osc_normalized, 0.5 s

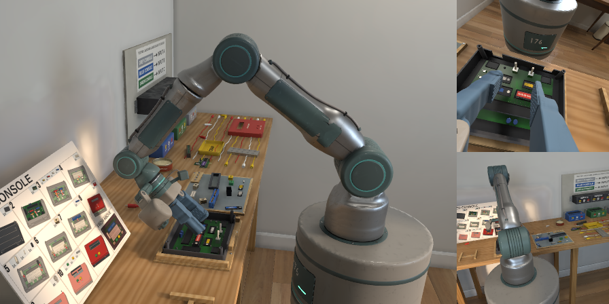R 424 -97 50, -67 25 -69, 36 93 0, 54. Base. Camera 590 947 660, -21 -91 -35, -98 21 4

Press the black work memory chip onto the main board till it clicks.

[-0.236, -0.424, 0.087, -0.082, -0.308, 0.085, 0.31, 0.000, 0.000, 0.000]
